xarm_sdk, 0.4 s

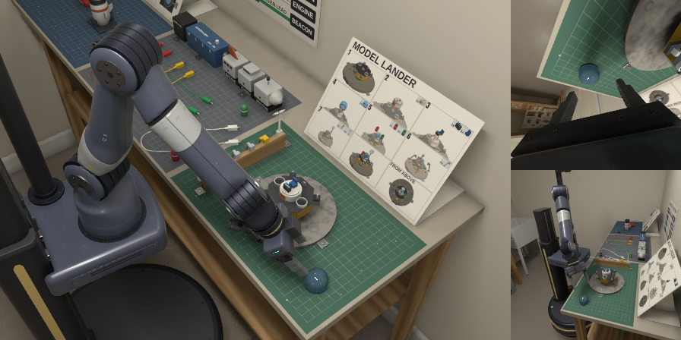R 375 -351 93, 46 -27 -85, 49 87 -2, 76. Base. Camera -36 -890 1096, 33 59 -74, 87 -49 -1
arm.set_servo_cartesian([374.6, -351.3, 92.6, -178.9, 32.1, 151.1])
arm.set_gripper_position(585)
base.move(0.0, 0.0, 0.0)

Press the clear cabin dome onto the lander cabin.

arm.set_servo_cartesian([374.2, -370.7, 56.5, -180.4, 34.8, 147.5])
base.move(0.2, 0.0, 0.0)
